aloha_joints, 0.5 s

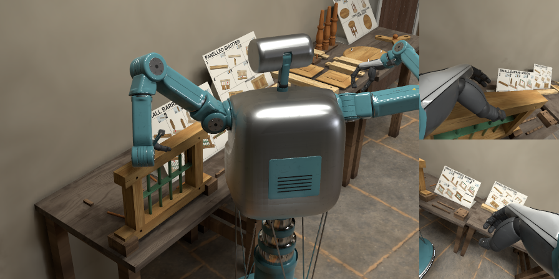R joints 63 105 -44 105 141 -73 -32, 359 -403 353, -14 33 -93, 77 63 10, 23, tips 15 28 125, 24 66 125, 6 66 125. L joints 13 138 -141 122 50 104 70, 55 438 336, 60 -62 -50, -73 -69 -1, 75, tips 16 -2 125, 21 -93 126, 4 -92 126. Torso joints 272. Base. Camera -1639 504 1387, 84 -12 -52, -14 -99 0
[0.228, 2.408, -2.459, 2.121, 0.881, 1.819, 1.217, 0.79, 0.016, -0.002, 0.125, 0.021, -0.093, 0.126, 0.004, -0.092, 0.126, 1.096, 1.839, -0.759, 1.838, 2.468, -1.267, -0.558, 0.24, 0.015, 0.028, 0.125, 0.024, 0.066, 0.125, 0.006, 0.066, 0.125, 0.272, 0.000, 0.000, 0.000]

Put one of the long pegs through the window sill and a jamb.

[0.226, 2.421, -2.470, 2.095, 0.874, 1.855, 1.243, 0.78, 0.016, -0.001, 0.125, 0.021, -0.092, 0.126, 0.004, -0.092, 0.126, 1.096, 1.839, -0.759, 1.838, 2.468, -1.267, -0.558, 0.25, 0.015, 0.027, 0.125, 0.024, 0.066, 0.125, 0.006, 0.066, 0.125, 0.272, 0.000, 0.000, 0.000]
